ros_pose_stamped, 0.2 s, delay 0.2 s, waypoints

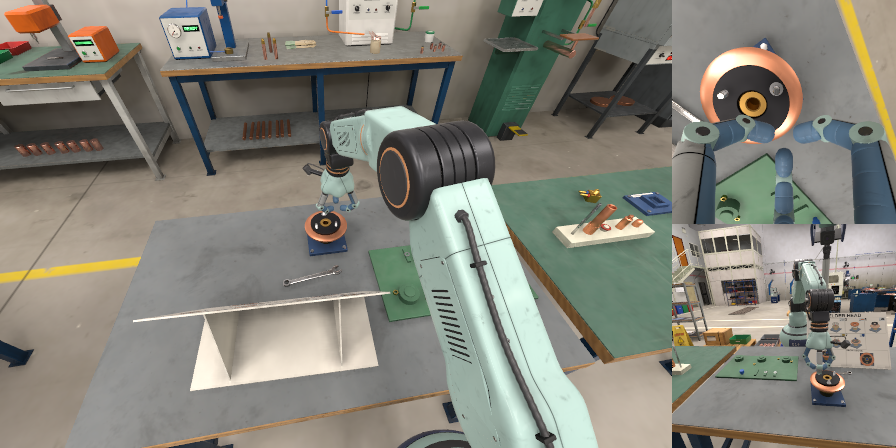R 642 83 984, 12 0 -99, 42 -90 5, 22, tips 0 -19 133, 16 9 132, -16 10 132. Base. Camera 49 195 1551, 67 -13 -73, -18 -98 0
pose: {position: {x: 0.6421, y: 0.0827, z: 0.9843}, orientation: {x: 0.974, y: 0.218, z: 0.059, w: 0.014}}
gripper: {position: 0.0217}
thumb: {thumb_x: 0.0000, thumb_y: -0.0188, thumb_z: 0.1327}
index: {index_x: 0.0161, index_y: 0.0094, index_z: 0.1324}
middle: {middle_x: -0.0165, middle_y: 0.0096, middle_z: 0.1324}
base: {forward: 0.0000, left: 0.0000, turn_left: 0.000}

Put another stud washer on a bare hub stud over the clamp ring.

pose: {position: {x: 0.5941, y: -0.0007, z: 0.9907}, orientation: {x: 0.977, y: 0.137, z: 0.162, w: 0.028}}
gripper: {position: 0.0214}
thumb: {thumb_x: 0.0000, thumb_y: -0.0189, thumb_z: 0.1328}
index: {index_x: 0.0162, index_y: 0.0094, index_z: 0.1323}
middle: {middle_x: -0.0166, middle_y: 0.0096, middle_z: 0.1323}
base: {forward: -0.0003, left: 0.0001, turn_left: 0.000}
